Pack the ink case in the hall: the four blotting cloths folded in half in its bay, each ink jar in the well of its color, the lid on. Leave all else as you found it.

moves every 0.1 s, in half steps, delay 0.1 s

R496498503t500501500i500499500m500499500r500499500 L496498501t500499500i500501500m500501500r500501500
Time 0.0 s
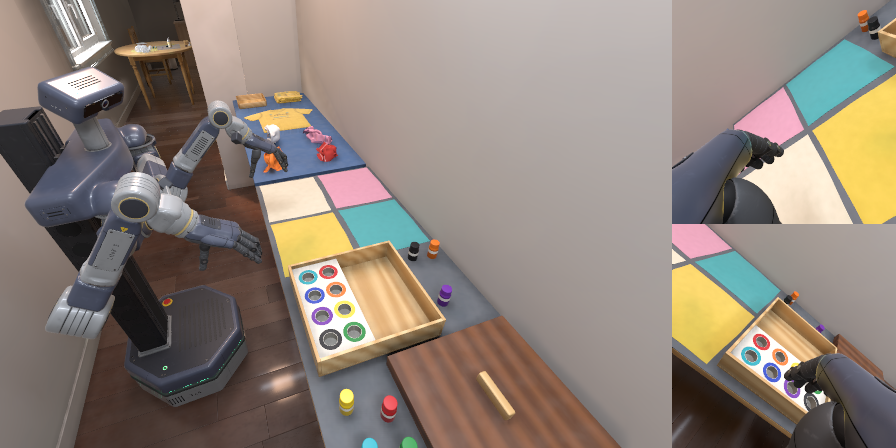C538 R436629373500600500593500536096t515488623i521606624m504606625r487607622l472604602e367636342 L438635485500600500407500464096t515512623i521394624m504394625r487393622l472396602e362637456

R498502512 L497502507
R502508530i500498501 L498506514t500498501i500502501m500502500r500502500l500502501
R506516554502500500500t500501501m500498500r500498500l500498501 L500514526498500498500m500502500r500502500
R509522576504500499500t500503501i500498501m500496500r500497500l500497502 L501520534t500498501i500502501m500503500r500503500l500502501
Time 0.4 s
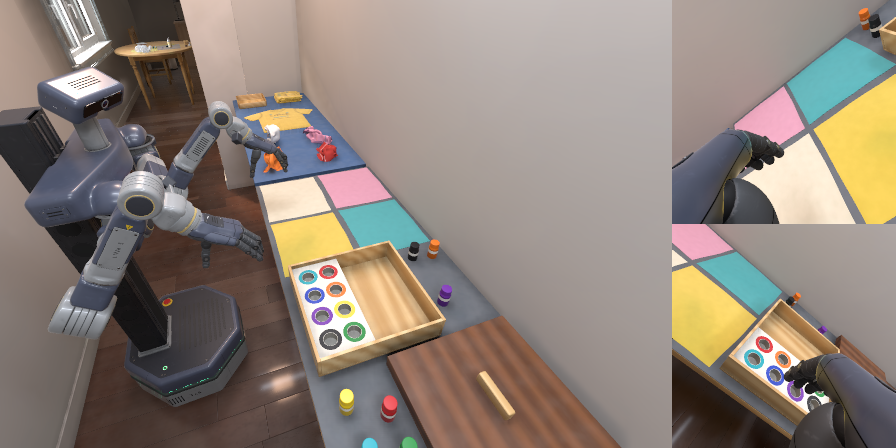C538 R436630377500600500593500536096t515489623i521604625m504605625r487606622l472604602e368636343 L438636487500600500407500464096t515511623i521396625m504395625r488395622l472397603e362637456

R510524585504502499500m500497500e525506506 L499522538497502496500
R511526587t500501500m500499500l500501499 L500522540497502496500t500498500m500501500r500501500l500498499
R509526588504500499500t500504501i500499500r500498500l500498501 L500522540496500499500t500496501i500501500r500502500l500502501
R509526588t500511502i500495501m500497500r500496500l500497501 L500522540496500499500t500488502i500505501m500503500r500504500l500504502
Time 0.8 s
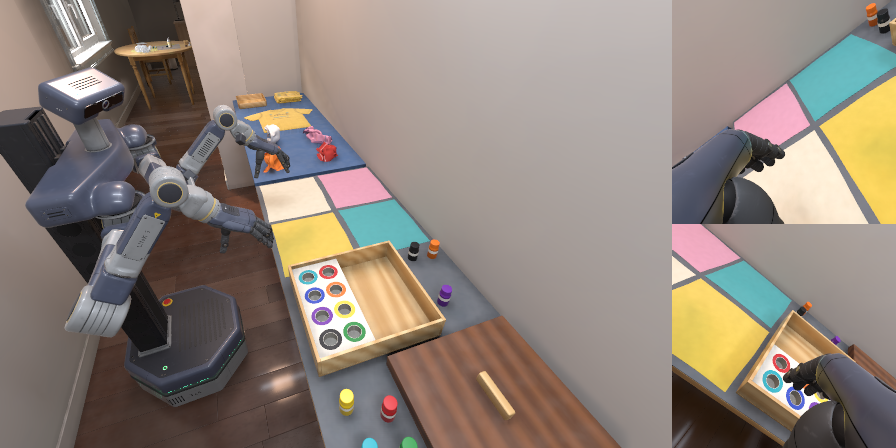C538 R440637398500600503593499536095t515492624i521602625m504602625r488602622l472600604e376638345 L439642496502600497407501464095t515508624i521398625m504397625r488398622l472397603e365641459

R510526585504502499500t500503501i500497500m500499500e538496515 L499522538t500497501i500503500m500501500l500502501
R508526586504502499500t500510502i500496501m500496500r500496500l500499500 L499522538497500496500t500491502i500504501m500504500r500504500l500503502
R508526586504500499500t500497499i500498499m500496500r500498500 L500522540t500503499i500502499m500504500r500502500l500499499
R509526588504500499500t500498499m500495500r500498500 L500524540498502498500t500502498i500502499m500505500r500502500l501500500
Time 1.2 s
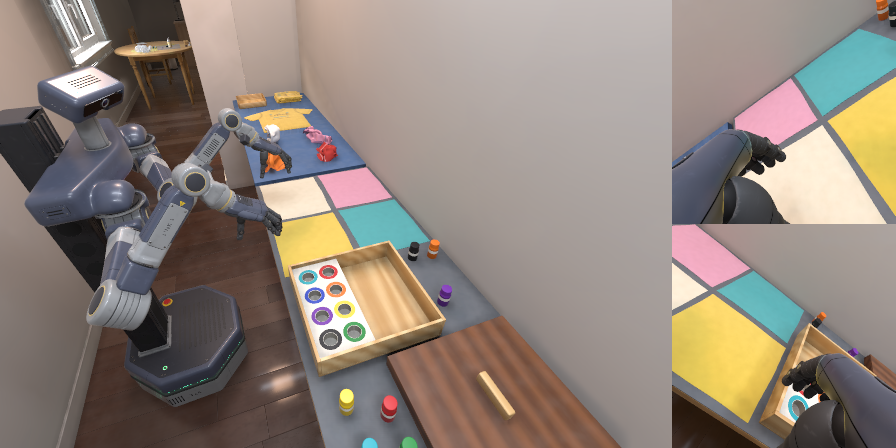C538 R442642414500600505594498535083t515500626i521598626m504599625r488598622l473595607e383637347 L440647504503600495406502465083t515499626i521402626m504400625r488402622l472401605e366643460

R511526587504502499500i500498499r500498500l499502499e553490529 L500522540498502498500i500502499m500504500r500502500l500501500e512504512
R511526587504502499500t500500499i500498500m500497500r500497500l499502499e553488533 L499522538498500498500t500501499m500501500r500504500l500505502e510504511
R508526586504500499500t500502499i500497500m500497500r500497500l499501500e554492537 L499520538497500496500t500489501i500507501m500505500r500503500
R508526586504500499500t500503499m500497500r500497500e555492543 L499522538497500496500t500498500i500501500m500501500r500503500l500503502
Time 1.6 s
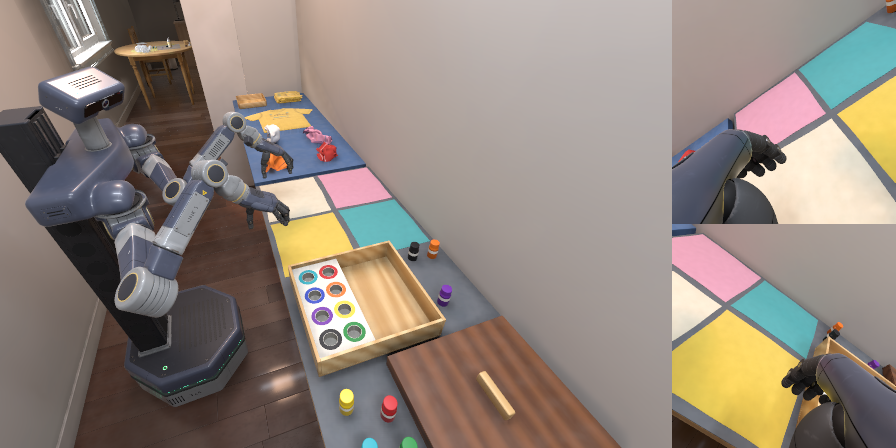C538 R445648433499600508594498534082t515498625i521595625m504595625r488595622l473593608e395635354 L440652512504600493406502465082t515503624i521405625m504405625r488405622l472404606e369645463

R511526587504502499500t500504500i500497500m500497500r500497500l500501500e555492547 L500524540498500498500t500491501i500505501m500503500r500502500l500502502
R511524587504502499500t500507501i500495501m500497500r500496500l500498501 L500522540498500498500t500502500i500499500m500501500r500502500l500503501
R511526587504500499500t500515501i500491501m500495500 L499522538497502496500t500493500i500504500m500503500r500503500l500503501
R508526586504500499500t500504500i500498500m500499500r500497500l500497501 L499522538497502496500t500500499i500501499m500504500l500502501
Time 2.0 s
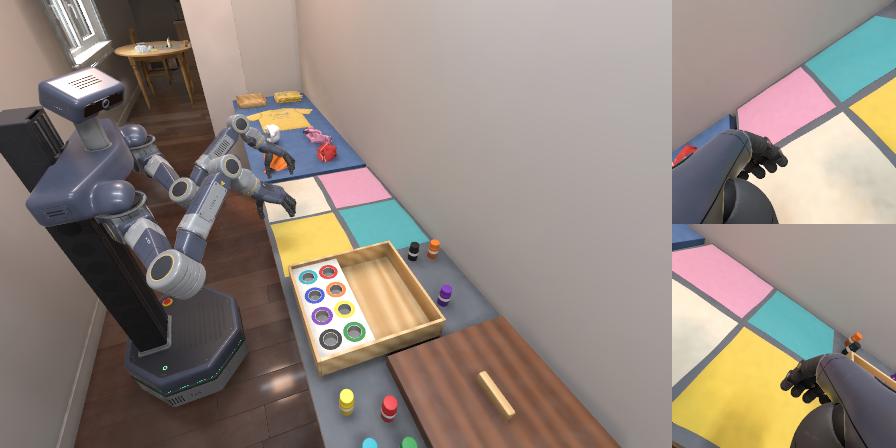C538 R448654453499599511594497533071t515504625i521590626m504591625r488591622l472593608e407633365 L441657521506599491406503466072t515496625i521409626m504408625r488408621l472407608e372647467

R508526586504502499500t500511500i500495500m500497500e545496562 L499522538496500499500t500499499i500503499m500504500r500503500l500502501
R509526588504502499500t500500499i500500499r500497500l500498501 L500522540t500498500i500502500r500504500l501503501
R511526587504500499500t500506500i500497500m500496500 L500522540498500498500t500488500i500507501m500505500
R510526585504500499500t500496499i500500499m500499500r500499500 L501522538497500496500t500496500i500503500m500501500r500504500l500502500
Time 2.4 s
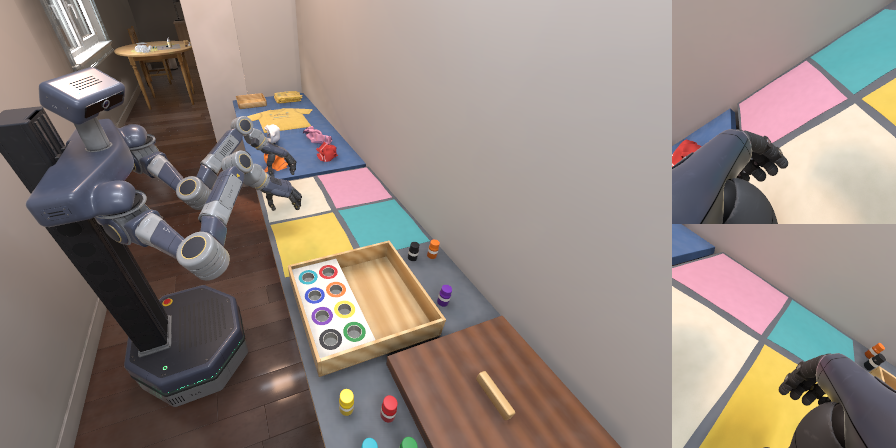C538 R451661474499599513594497533058t515513625i521585625m504587625r488587622l472590609e420633383 L442663530507599489406503466062t515491625i521414626m504413625r488413621l473410609e376649473

R510526585504502499500m500497500r500498500e530506570 L499522538497500496500t500490499i500507500m500503500l500503500e513500522
R508526586504502499500t500497500i500499500m500499500r500499500l500498500e527506573 L499522538498502498500t500502500i500500499m500501500r500501500l500501500
R508526586504500497500t500502500r500496500l500496500e523510574 L499522538497502496500t499500500i500501500r500502500l500502500
R511526587504500497500t500508500i500496500m500499500r500496500l500496500e519512576 L500524540497500496500t500504500m500503500r500503500l500503500
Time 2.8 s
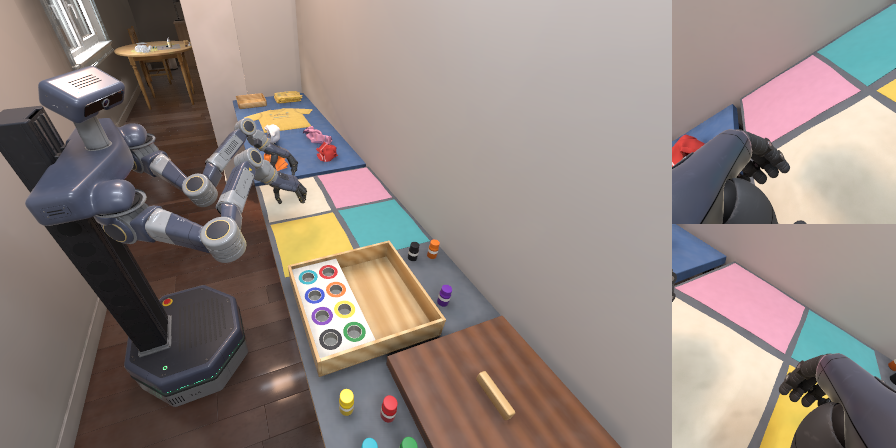C538 R454668493499599516595496532059t515511624i521584625m504585625r488586622l473585610e426634399 L442668538509599487406505467055t515486624i521417625m504415625r488415621l473413609e378649477

R509522576504502499500t500503500i500498500l499499499e514508567 L499520535498500498500t500502500
R504516556t500508500i500495500m500496500l499502498 L500514526
R501508532t500496500i500501500m500497500l499503498 L498506514
R500502512i500501500l499503498 L499502504500500498500
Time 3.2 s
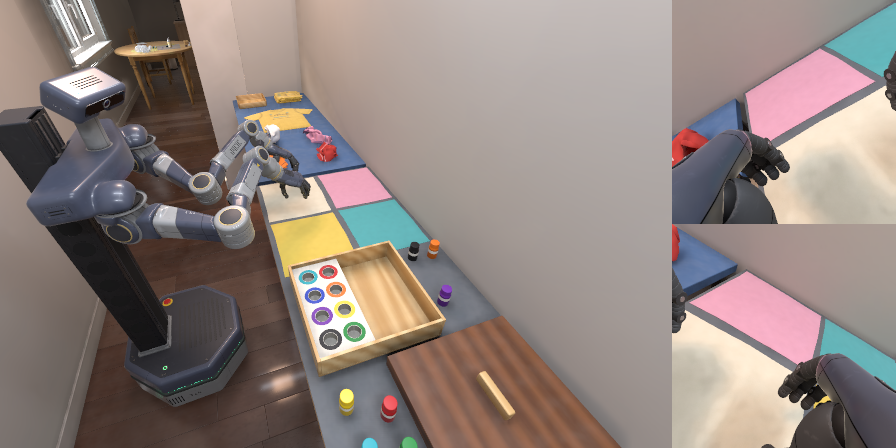C538 R455672506499598517595496531049t515517624i521580625m504582625r488582622l473583610e427635410 L443672544510598486406505467055t515488624i521418625m504418625r488418621l473416609e380650482

Rl500501499
R498498500502500500500t500498500
hold
L496498501
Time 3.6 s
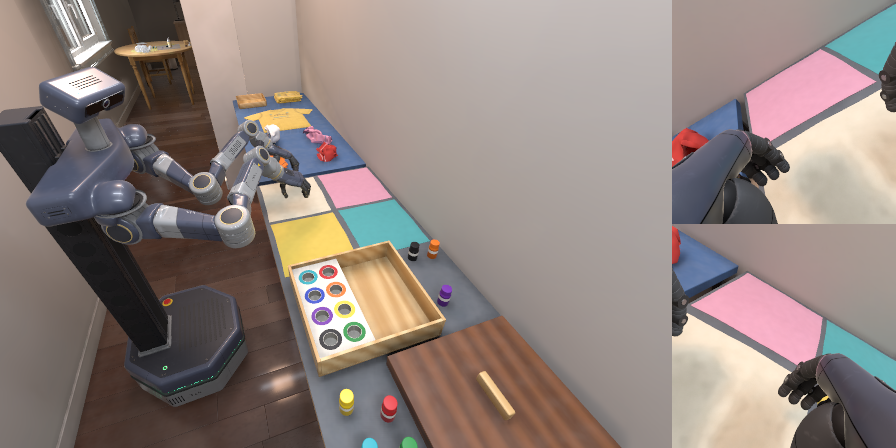C538 R456672506499598518595495531055t515512624i521582625m504582625r488582622l473584609e427636411 L443672544511598485406505467055t515488624i521418625m504418625r488418621l473416609e380650482

hold
R496498499
hold
hold
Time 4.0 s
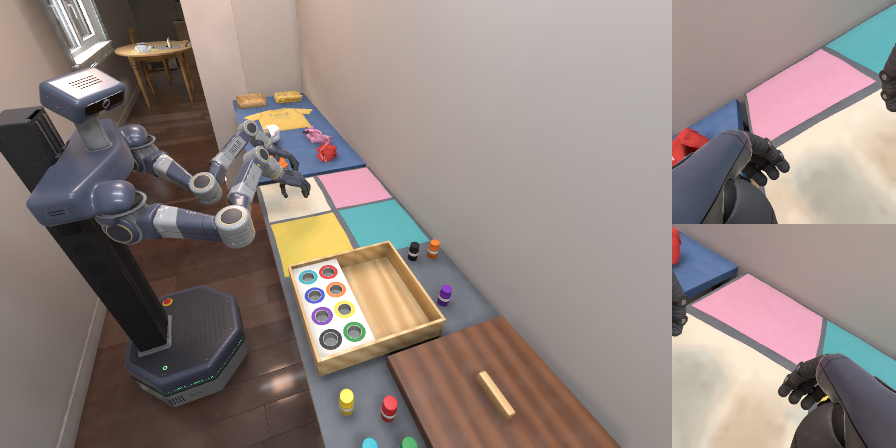C538 R455672506499598518595495531055t515512624i521582625m504582625r488582622l473584609e427636410 L443672544511598486406505467055t515488624i521418625m504418625r488418621l473416609e380650482

L498500500
R498506500 L500508500
R498516500 L500516500
R500528502 L500528500
R502534502 L502534500498500500500
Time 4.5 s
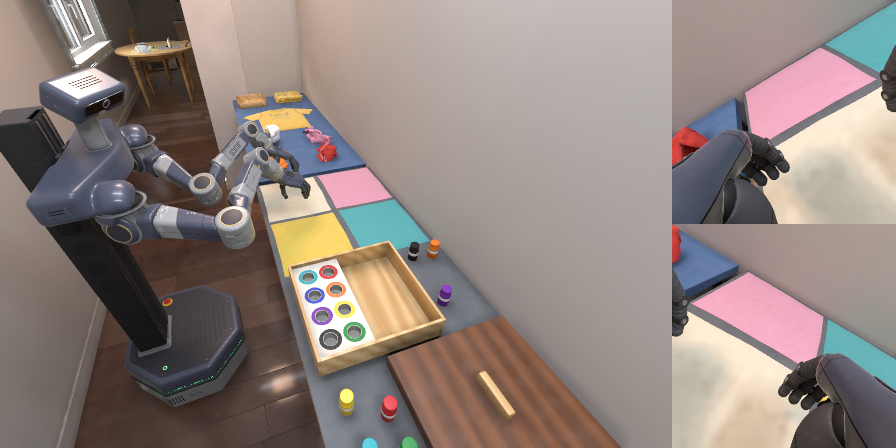C538 R455674506499598518595495531055t515512624i521582625m504582625r488582622l473584609e427638410 L443674544511598486406505467055t515488624i521418625m504418625r488418621l473416609e380653482

R502538500 L502538500
R502538500e498518498 L502536502500500502500
R500530500e500508498 L500530500
R500520500500500500500e500508500 L498522500e498508500
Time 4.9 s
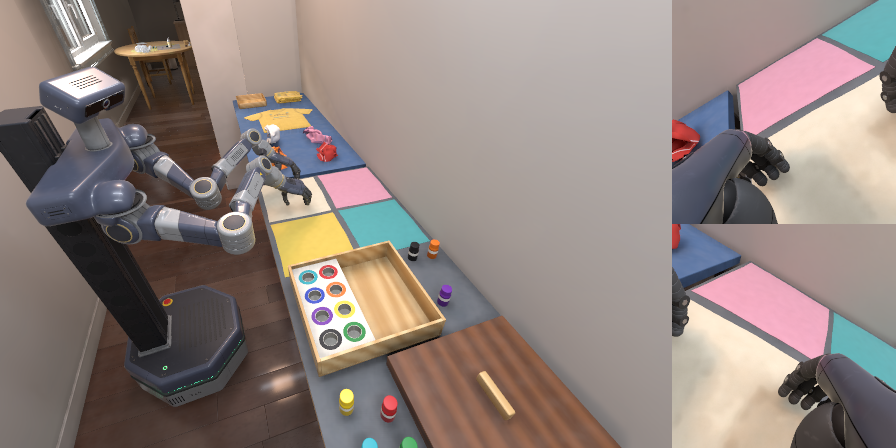C538 R456682506499598518595495531055t515512624i521582625m504582625r488582622l473584609e427641410 L444682544509598485406504467055t515488624i521418625m504418625r488418621l473416609e379656482

L498510500
R498500500
hold
hold
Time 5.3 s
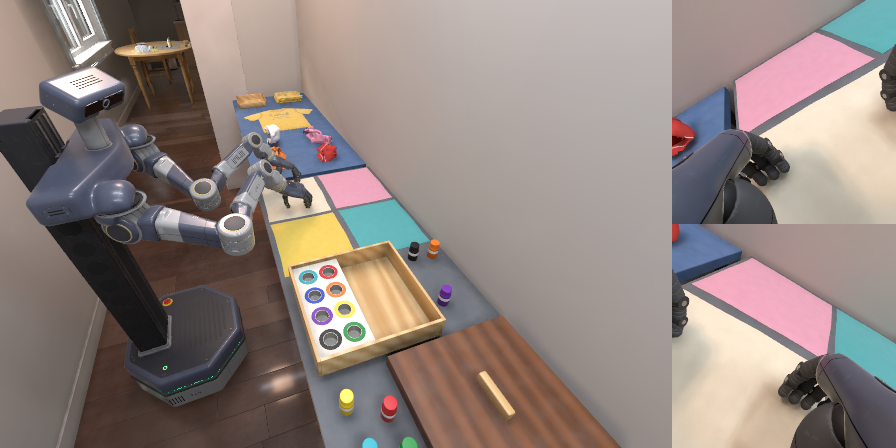C538 R456684506499598518595495531055t515512624i521582625m504582625r488582622l473584609e427642410 L444685544509598485406504467055t515488624i521418625m504418625r488418621l473416609e378657481

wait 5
R498502498 L498500500
R498504498 L498504500
R498502500
hold
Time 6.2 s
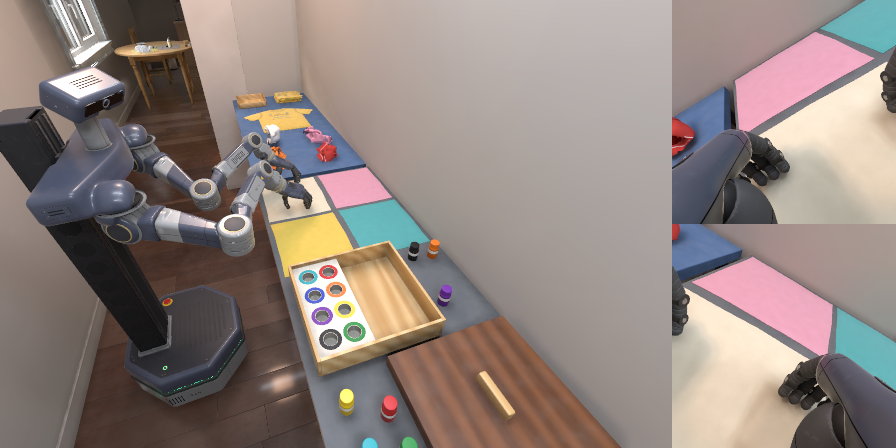C538 R456685506499598518595495531055t515512624i521582625m504582625r488582622l473584609e427643409 L444685544509598485406504467055t515488624i521418625m504418625r488418621l473416609e378657481

hold
hold
R498502500 L496500501
R498504500 L496502501
L498502500
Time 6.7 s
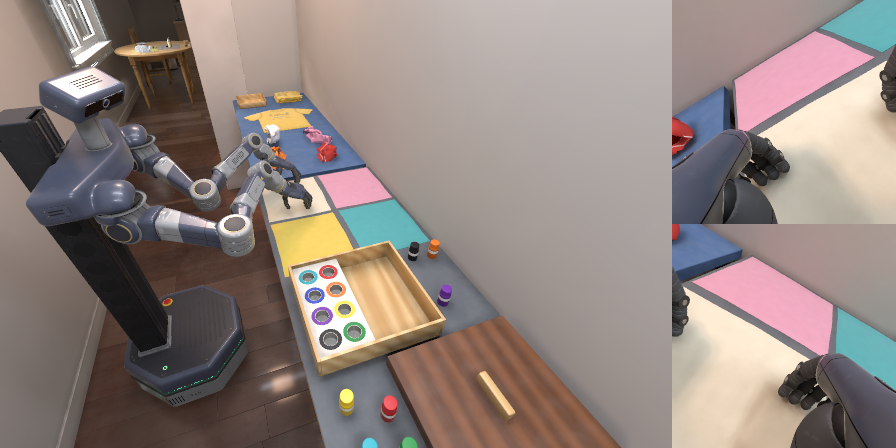C538 R456685506499598518595495531055t515512624i521582625m504582625r488582622l473584609e427643410 L444685544509598485406504467055t515488624i521418625m504418625r488418621l473416609e378657481

hold
L498500500
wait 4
L498502500
hold
Rt499500500
hold
hold
Rt500503500i500499500m500499500r500494500l500494500 Lt500497500i500502500m500501500r500505500l500505500
Rt500508500i500496500m500498500 Lt500490499i500505499m500503499
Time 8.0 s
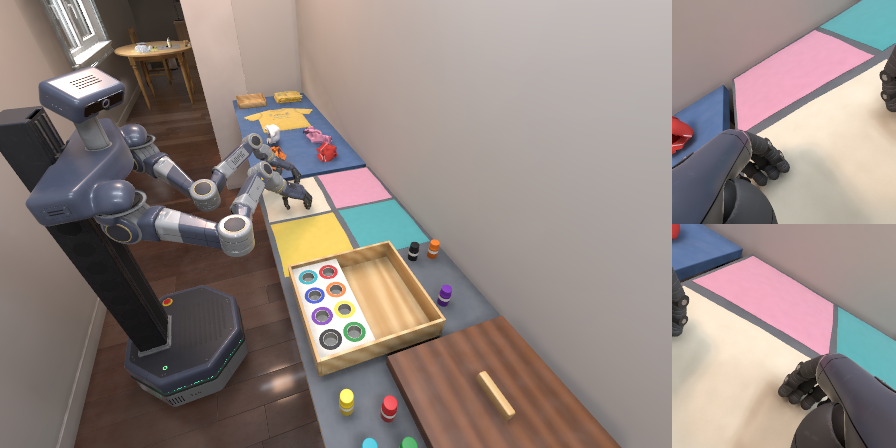C538 R456686506499598518595496531054t515512624i521582625m504582625r488581622l473583609e427643410 L444686544509598485406504467055t515488624i521418625m504418625r488419622l473417609e378657481

Rt501515498i500493499m500496499 Lt500496500i500502500m500501500l500504500
Rt501516498i500492499m500495499r500497500l500498500 Lt500488499i500505500m500503500r500503500l500503500
R500500500i500493499m500495499r500496500l500496500 Lt500499500i500500501m500500501l500502500
Rt499491501i500503501m500500501r500502500l500502500 Lt500492499i500504500m500502500r500503500l500502500
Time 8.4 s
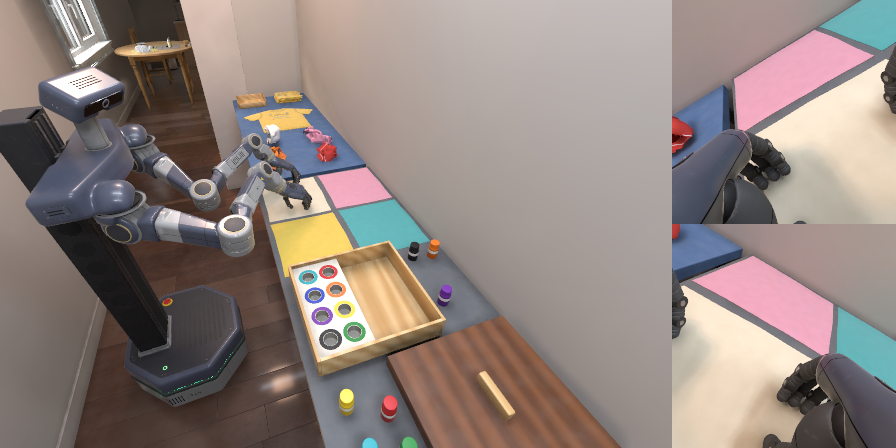C538 R456686506499598518595495531034t516527623i521574624m504577624r488576622l473578609e427643410 L443686544509598485406504467047t515483624i521423625m504420625r488424622l473422609e378657481

Rt499490502i500503501m500499501r500501500l500501500 Lt500499500i500501500m500503500r499500500l500499500
Rl500502500 Lt500496500i500503500m500502500r500503500l500503500
Lt500489498i500506499m500504499r500503500
Lt501484497i500509498m500504499l500504500
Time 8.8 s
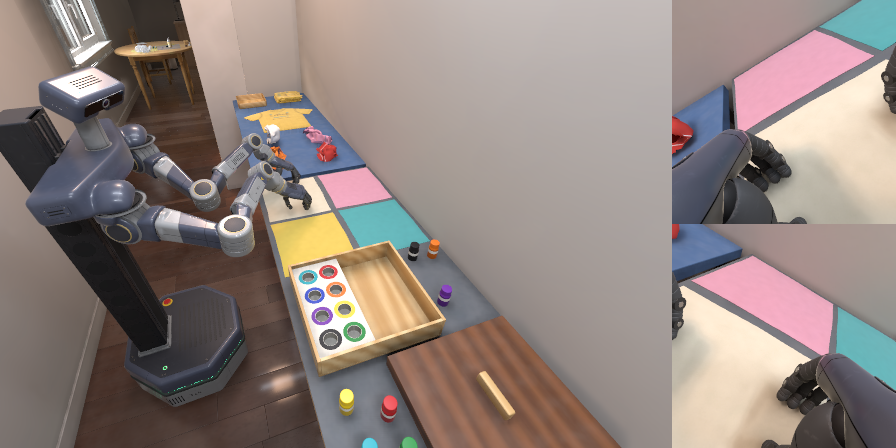C538 R456686506499598518595495531041t515520624i521576625m504576625r488576622l472578609e427643410 L443686544509598485406504467040t515480624i521426625m504423625r488427622l472425609e378657481

Rt499500500i500498500m500498500r500498500l500498500 Lt501484497i500508498m500505499r500503500l500503500
Rt500505500m500499500r500494500l500494500 L500500498i500505500m500504500r500504500l500504500
Rt500509499i500496500m500498500 Lt499512503i500494502m500500501r500497500l500497500
Rt501510498m500498499r500496500l500496500 Ll500496500
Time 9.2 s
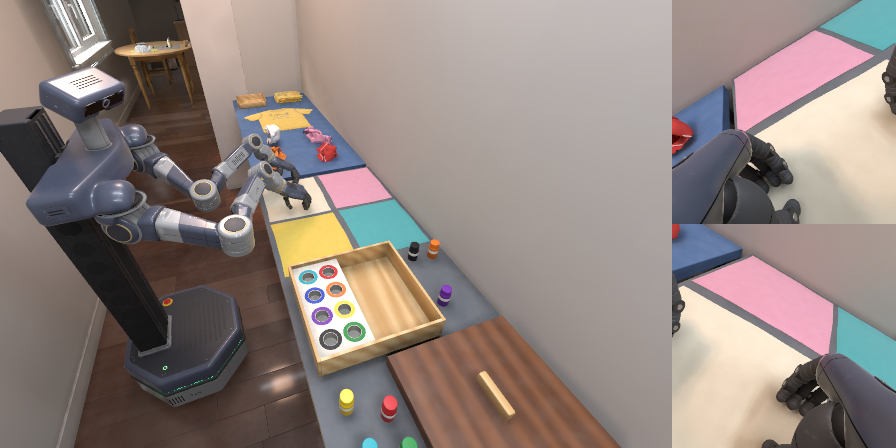C538 R456686506499598518595496531038t515521625i521574625m504574625r488572622l472574609e427643410 L444686544509598485406504467019t516465621i521434624m504428624r488429622l472428609e378658481

Rt500504499m500498500r500497500l500497500 Lr500495500
Rt500493501i500501500m499500500r500504500l500504500 Lt499507501r500499500
Rm500501500 Lt500507501m499499501
Rm500501500 Lt500508501
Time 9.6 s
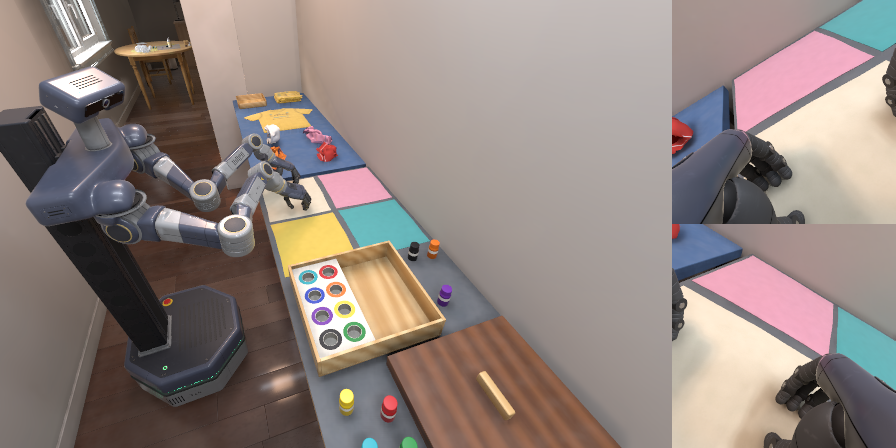C538 R456686506499598518595495531035t515523624i521573625m504573625r488573622l472575609e427643410 L444686544509598485406504467034t515476624i521427626m504427625r488425622l472424609e378657481

L498500500
Rt499497500 Lt500507500
Lt500506500m500499500
hold
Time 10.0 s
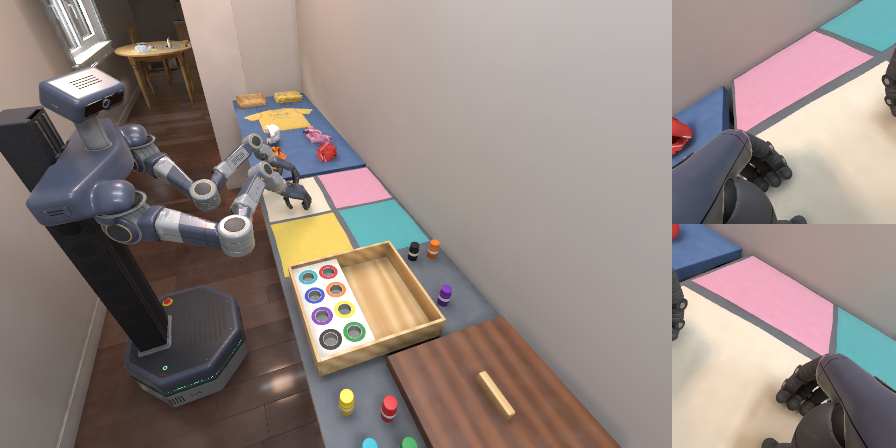C538 R456686506499598518595495531037t515521624i521573625m504573625r488574622l472576609e427643410 L444686544509598485406504467040t515482624i521427626m503427626r488425622l472424609e378657481

Lt499503500
R498500500r500499500 Lt499502500r500501500
R498504500500500498500 L496504501500500498500m501499500
L496506501t499501501
R500506498 L496506501502500498500
R500506500 L498506502t499501501m500501500
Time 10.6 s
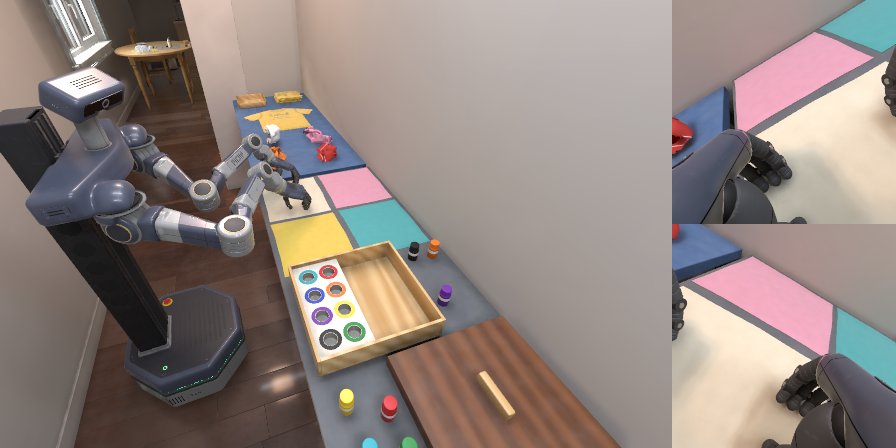C538 R456686506499598518595495531038t515521624i521573625m504573625r488574622l472576609e427643410 L444686544510598485406505467040t515481624i521427626m504426625r488426622l472424609e378658481

L500506502500500500500
Rt499498500
hold
Rt500503500i500498500r500495500l500494500 Lt499496499i500503499m500501499r500507500l500507500
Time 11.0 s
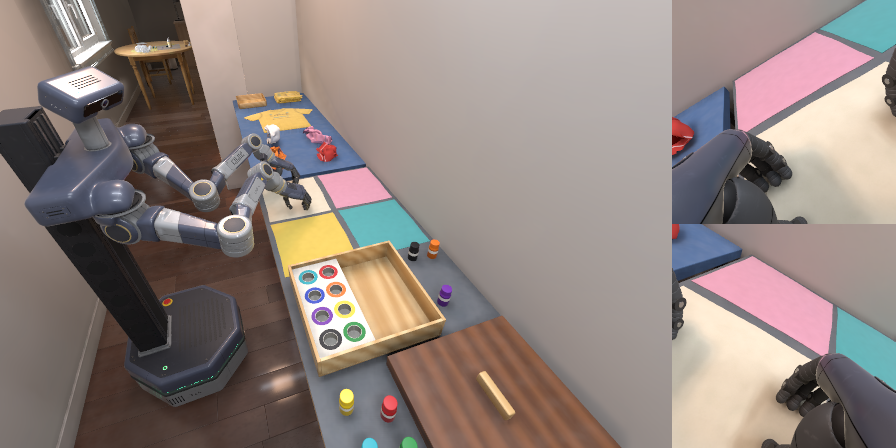C538 R456686506499598518595495531038t515520624i521573625m504573625r488574622l472576609e427643410 L444686544510598485406505467039t516481625i521427626m504427625r488426622l472424609e378658481

Rt500511498i500494499m500498499 Lt500491498i500505499m500502499
Rt501519496i500491498m500495499 Lt500487498i500506499m500503500r500505500
Rt501520496i500491498m500495499r500498500l500498500 Lt500486497i500505499m500503499
Rt501511498m500495500r500497500l500498500 L500506502m500502500
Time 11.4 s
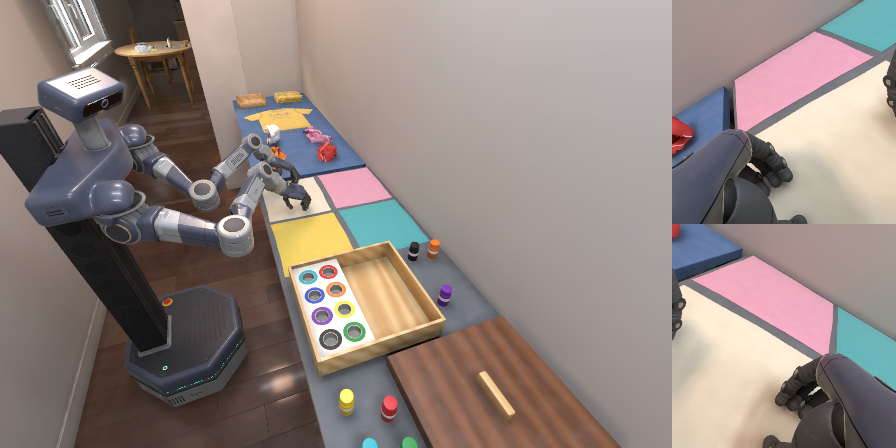C538 R456686506499598518595495531026t516528623i521568624m504572624r488569622l472571609e427643410 L443686544510598485406505467034t516479624i521431625m504428625r488433622l472430609e378658481

Rt499486503i500507502m500501501r499505500l500504500 Lt499503501i500495501m500499501r500495500l500495500
Rm500503502r499507500 Lt499509502r500493500
Rr499508500 Lt499511502m499497501r500492501
Rt499493501r500504500 Lt499512502m499496501r500497500
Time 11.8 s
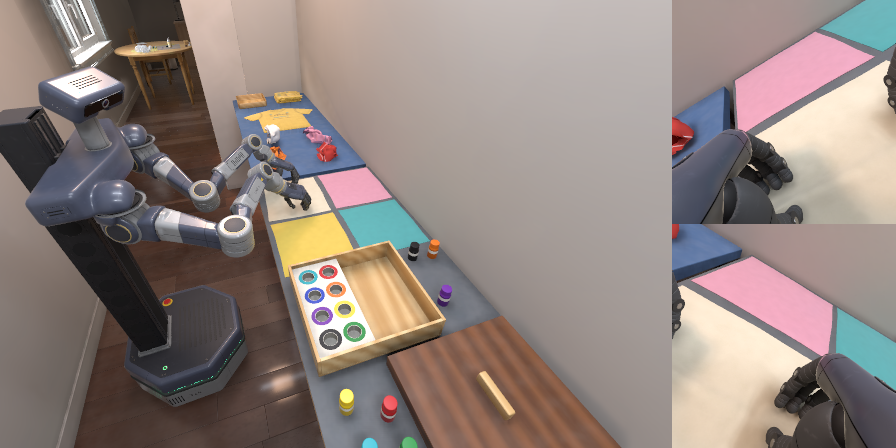C538 R457686506500598518595494531027t516528623i521570625m504570625r487573621l472574609e427643410 L444686544511598486406505467026t516471623i521429625m504431625r488428621l472426609e378658481

Rt499492502m499504502r500499500 Lt499512502m499496501r499500500
R498500500500500500500t499491502 L498500500t498513502m500496501r500501500
Rt499490502m499505502 Lt498514502r500501500
hold
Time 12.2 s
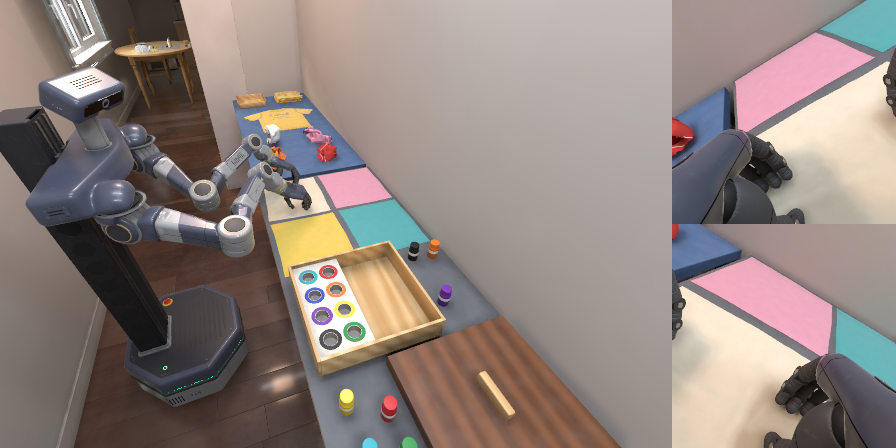C538 R457686506500598518595494531031t515525624i521571626m504571626r487573621l472574609e427643410 L444686544511598485406505467034t515476624i521428625m504427626r487427622l472426609e378658481

Rt499492501 Lt499511501m500501500
Rt499493500m500503500
Rt499501500i500496500m500497500r500497500l500496500 Lt499501500i500503500m500504500r500503500l500504500
Rt500505500i500494500m501494499r500495500l500495500 L496506499t500495500i500505500m500506500r500505500l500505500
R496506499l500495500 L494508499t500494500i500505500m500506500r500505500l500505500
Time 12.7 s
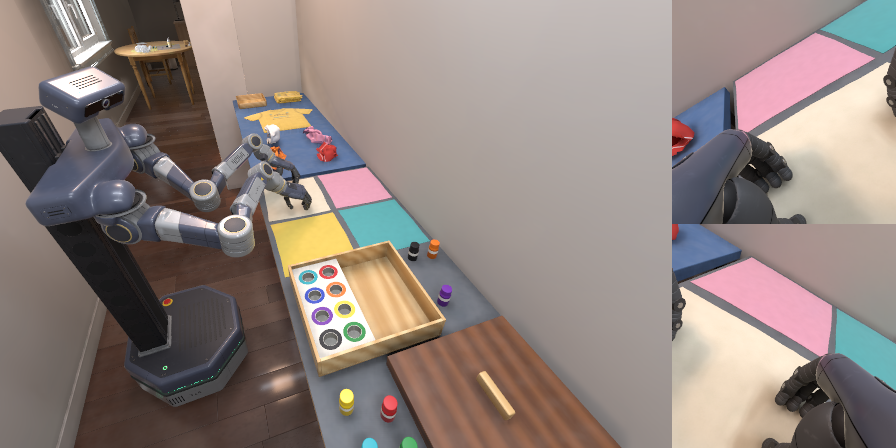C538 R457686506500598518595494531032t515522625i521568626m504571626r487570621l472571609e427643410 L444686544510598485406505467032t515477625i521431625m504430626r488430622l472429609e378658481

R496508499498500502500t500506500i500494500m500493499r500495500l500495500 Lt500494500i500505500m500506500r500505500l500505500
Rt500506500i500494500m500495500r500495500l500495500 Lt500494500i500505500m500506500r500505500l500505500
Rt500506500i500494500m500495500l500495500 Lt500494500i500505500m500506500r500505500l500505500
Rt500507499i500494500m500495500r500495500l501495500 Lt500498499i500505500m500507499r500505500l501505500
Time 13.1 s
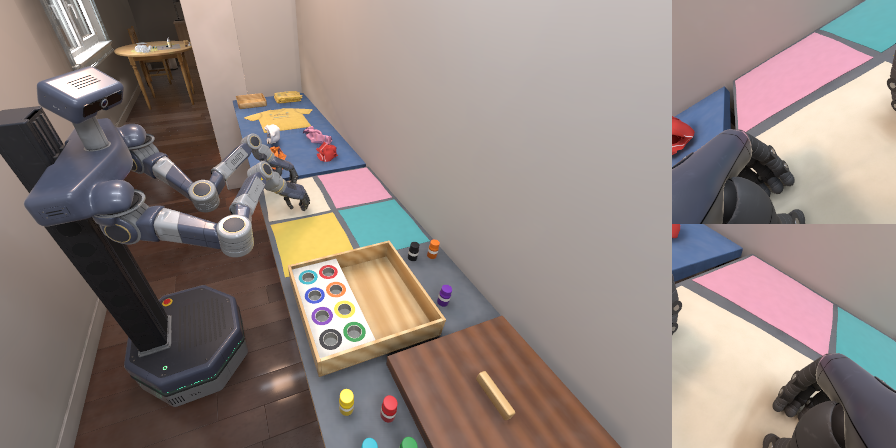C538 R456686506499598518595495531023t515526625i521562626m504565626r487565621l472566609e427643410 L443686544510598485406505467023t515474625i521436625m504436626r488436622l472434609e378658481

Rt500509499i500494500m500494500r500495500l501495500 Li500505500m500507499r500505500l501505500
Rt500509499i500494500m500497500r500495500l500495500 Li500505500m500506499r500505500l500505500
Rt500506500i500494500m500500499r500495500l500495500 Li500506500m500506500r500505500l500505500
Rt500506500i500493500m500501500r500495500l500495500 L498508500t500497500i500506500m500501500r500505500l500505500
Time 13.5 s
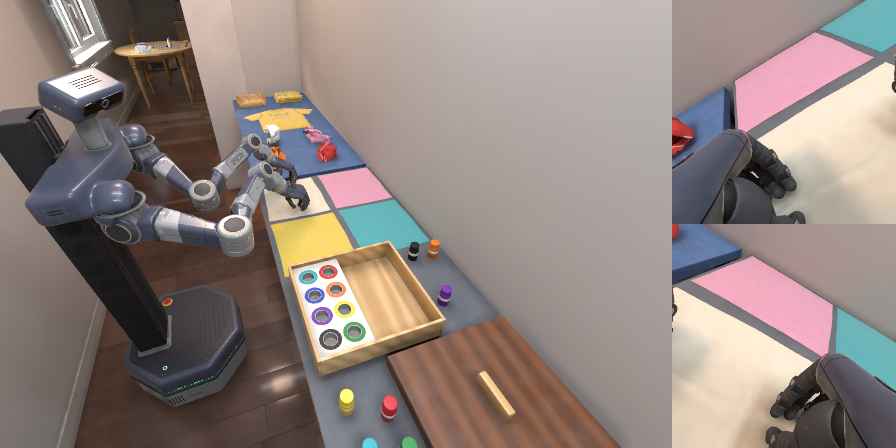C538 R457686506499598518595495531010t515533625i521555626m504562625r487559621l472559609e427643410 L444686544510598485406505467019t515476625i521442626m504441626r488442622l472441609e378658481

Rt500506499i500493498r500495500l500495500 Li500506500r500505500l500505500
Rt499507499r500495500l500495500 Li500506499r500505500l500505500
Rt499508499r500495500l500495500 Li500506499r500505500l500505500
R500506500t500510497i500497499m500498499r500496500l500497500 Lt500489498i500505498m500503499r500504500
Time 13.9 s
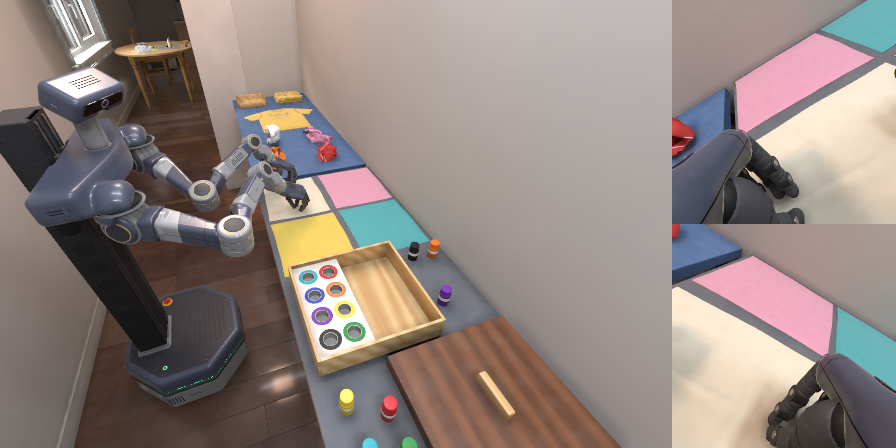C538 R456686506499598518595495531004t515535625i521546624m504563625r487553622l472553609e427643410 L444686544511598486406506467012t515473625i521450625m504441626r488448622l472447609e378658481

Rt502525490i499490495m500493497r500496500l500498500 L498506500t502475492i499510495m501508497
R500504500t504537481i498483491m500489496 L498504500t504463484i498516492m501512495r500502500
R500502500t505538479i497481489m500489496l500499500 Lt504466483i498517491m501512495l500501500
R498500500t507530483i496481490m500494498 L496502501t504467484i498518491r500502500l500502500
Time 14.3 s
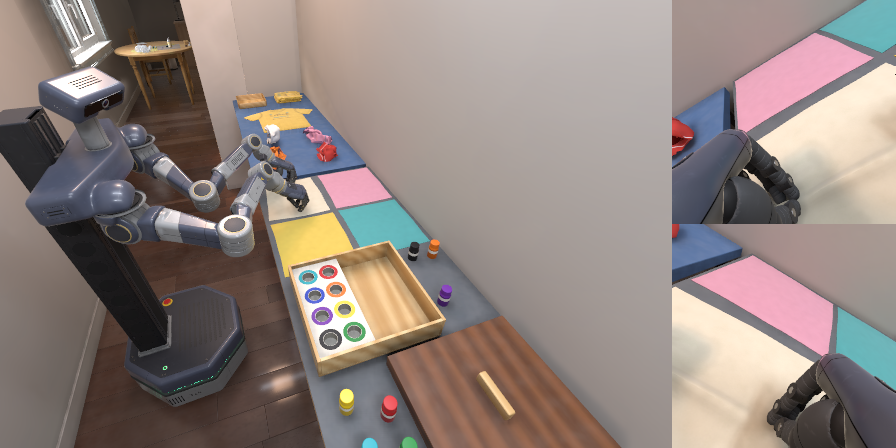C538 R457686506499598518595495531000t511551620i521543623m504558623r487548621l472550609e427643410 L444686544511598485406505467000t515455620i521453624m504449623r487452622l472450609e378658481

R498498498t508523486 L496500503t504477488i497518491m500506498
R496496499 L496498503i497519490m500507497
R498494500 L496496503t505478489i497520490m500508497
R498492500 L496494501t505478488i497521489
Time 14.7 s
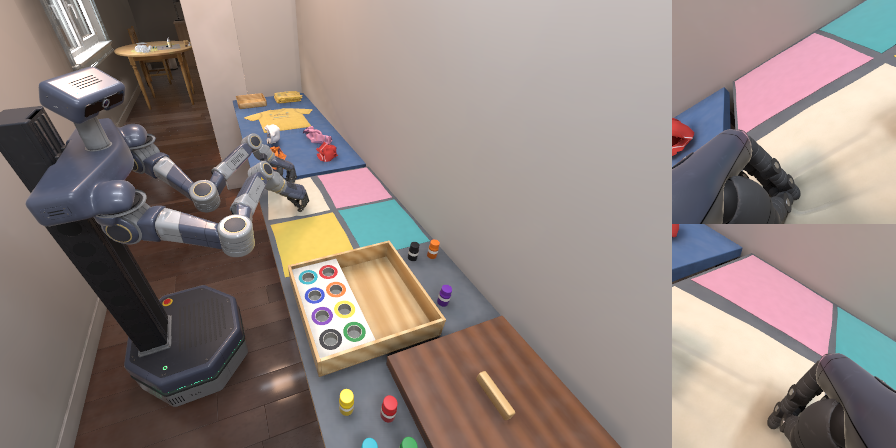C538 R457685506499598518595495531000t511552620i521543623m503558624r487548622l472550609e427643410 L444685544510598485406505467000t513453620i522452625m503449624r488453622l472451609e378658481

R498490500 L498490500t506477488m501508496
R498486500 L498488500m502509496
R498484500i498488493r500503500l501503500 L498484500
R498484500t506516492i499492496m501496499 L498484500t506477487i497521489
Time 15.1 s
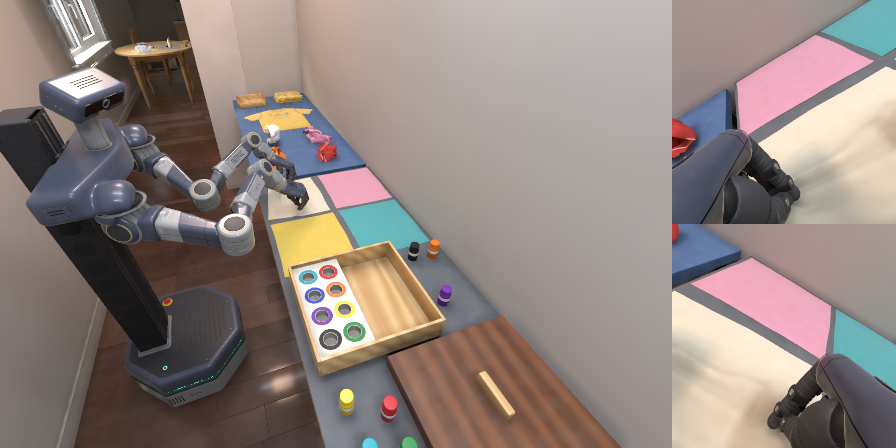C538 R457683506499598518595496531000t511552619i521543623m503558624r487548622l472550609e427642410 L444683544510598485406505467000t513453620i521452625m504449625r488453622l472451609e378657481

R498490500t504508496i500496499m501499500 L498488500t506476487
R498496500t503500499i502500500m500501500l500501500 Lm500510495
Rt503492502i504504501m500502501
hold
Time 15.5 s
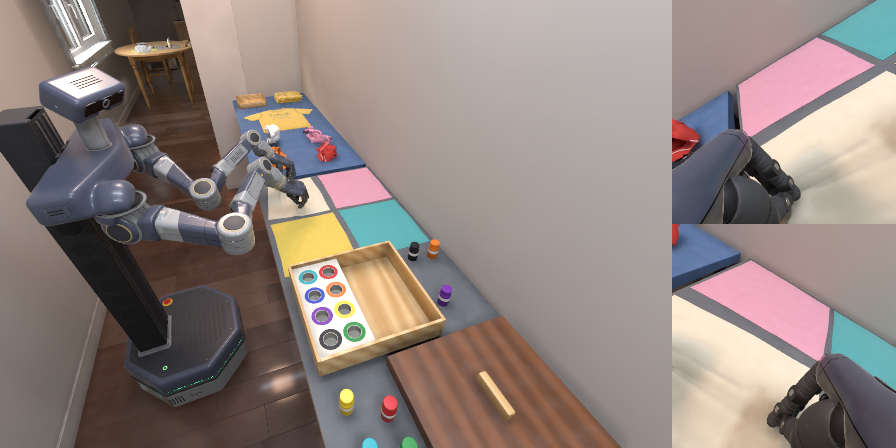C538 R457682506499598518595496531000t511549620i522544623m504559624r487551622l473553609e427642410 L444682544510598485406505467000t513453620i522453624m503449625r488453622l472451609e379656481

Lt507477487i497518490m502509496
hold
L498500500
R496500503t502494502i502511504m500503501r500504501l499503501 Li498514492r500496500l500497500
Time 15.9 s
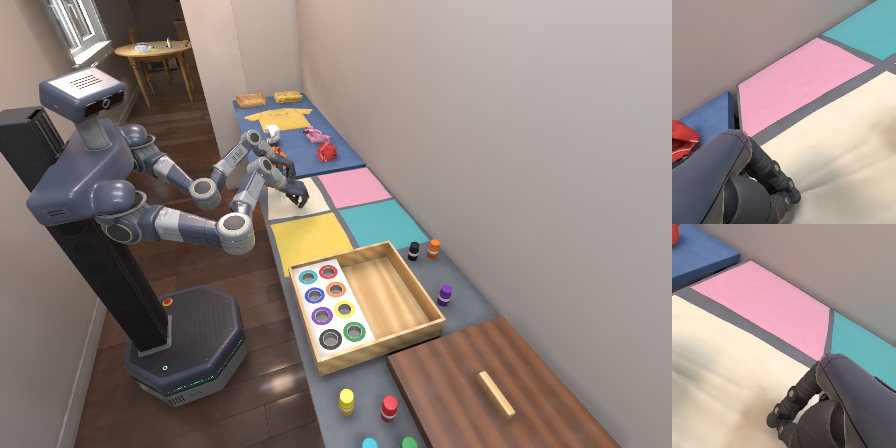C538 R457682506499598518595495531000t510546621i522544623m504561625r487551622l473553609e427641410 L444682544510598485406505467000t513452620i521456624m504450625r488453622l472451609e379656481

R494502503500500502500t502478504i504523506m500514502r499518503l496516503 Ll500496500
R494502503t500462503i504541505m500526501r499535501l498532501 Li498514492
Rt501462501i502540501m500521500r500535499l500532498 Lt506479489i498512493m501509495
R498502500t501475499i500525498m500516498r501523497l502520497 Lt504487493i500508497m500506497
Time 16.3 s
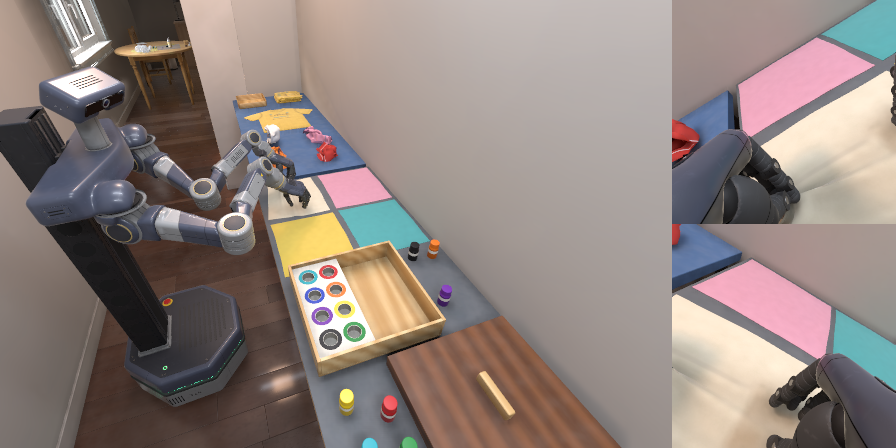C538 R456682506498598518595496531043t511519625i526574630m504580627r486576624l469577612e427642410 L444682544510598485406505467000t513452620i521455623m504450625r488449622l472448609e379656481

R498510500t502489499i497513497m500509498l503510497 Lt502495497i500503499m499504498
R498516500498500500500t502497500i497506497r501503499l501506498 Lt500504500i499498501m499502500
R498516500i498506497 Lt499509502i498495501m500500501
R498512500i499503497l500502499 Lt500508502i500496501
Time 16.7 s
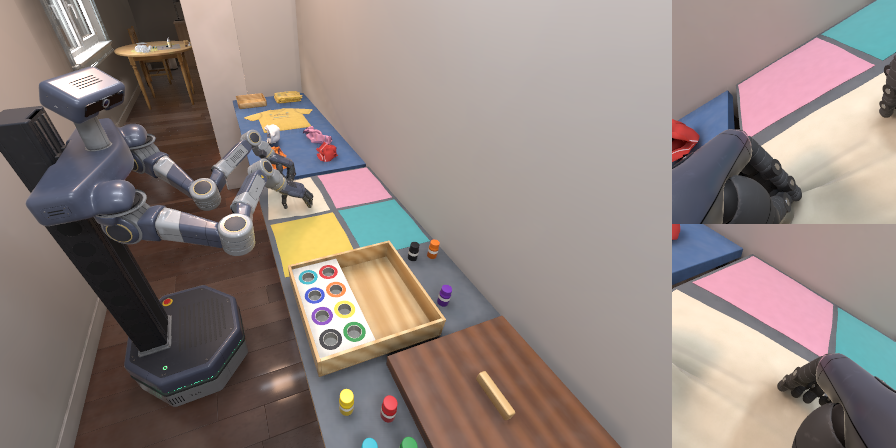C538 R456685506498599517595497531074t514502624i523590628m504592625r487592621l472592608e427643410 L444682544510598485406505467000t513453620i523453625m503450625r488449622l472448609e379656481

R498508500 Lm500499500
R498504500t501500500i499500499e500500500 Lt500506501
Rt501500501e500498502 Li502496501
Li502495502
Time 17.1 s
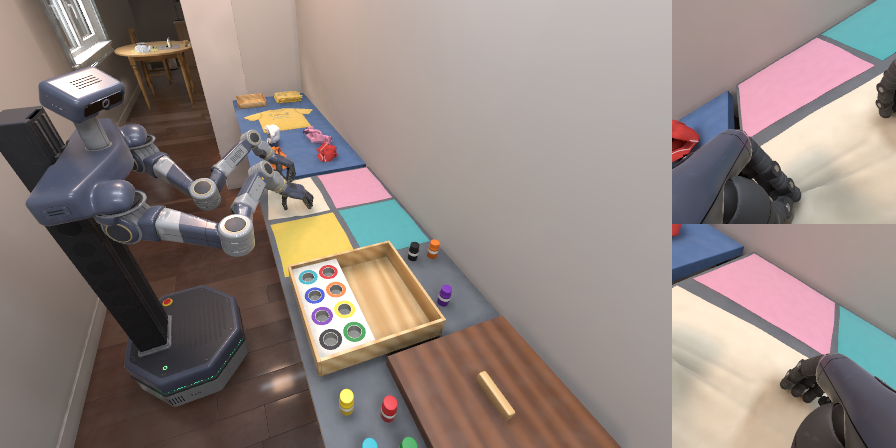C538 R456686506498599517595497531075t514502624i522592625m504592625r488592621l473591609e427644410 L444682544511598485406505467000t512456620i522454624m503449626r488449622l472448609e379656481

hold
Rt502500500
Rt501504500i500494500m500495500r500495500l500495501 Lt501496499i500502499m501502499
Rl500495501 Lt503482493i498511496m501506497
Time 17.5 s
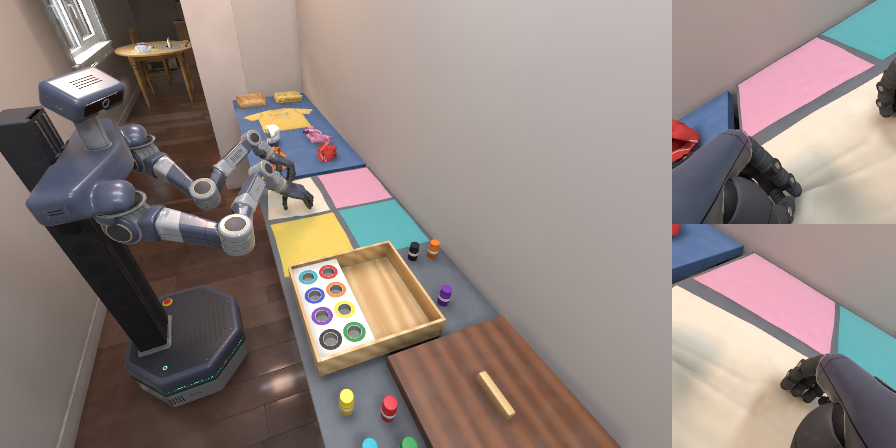C538 R456686506497599517595497531075t514502625i521592625m504592625r488592621l473591609e427643410 L444682544510598485406505467000t512460621i524450626m503449625r488449622l472448609e379656481

Ri500494500m500495500r500495500l500497500 Lt505470486i497517492m501509495
Rt500505500i500494500m500495500r500495500l499501499 Lt504476488i497513494
Ri500494500m500495500r500495500l499503498 Lt503486494i499508496m501506497
Ri500495500m500495500r500495500l499505498 Lt505495497i505503499m502505497
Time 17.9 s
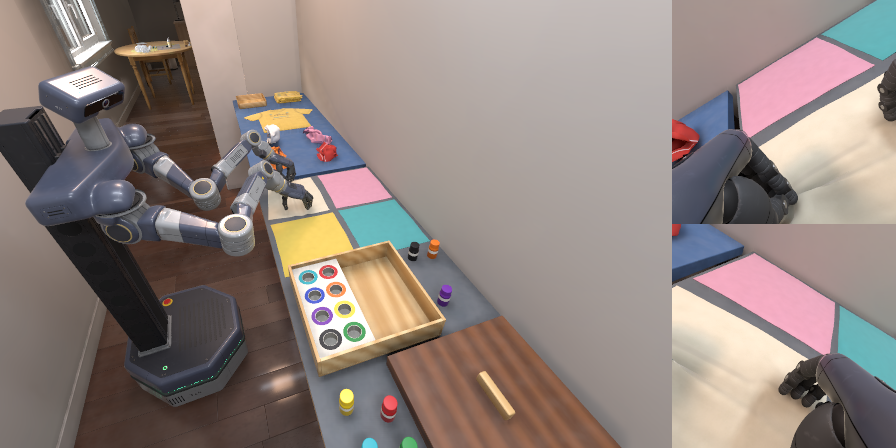C538 R456686506498599517595497531066t515504624i521582625m504588625r488584621l474582611e427643410 L444682544510598485406505467000t510453619i518455624m502448626r487449622l472448609e379656481

Rt500505500i500495500m500495500r500495500l499508498 Lt503503500i505497501m502503499
Rt500505500i500495500m500495500r500495500 Lt500509502i501494502m501501500
Rt500506500i500495500m500495500r500495500 Li500494502m501501500
Rt500506500i500496500m500495500r500495500
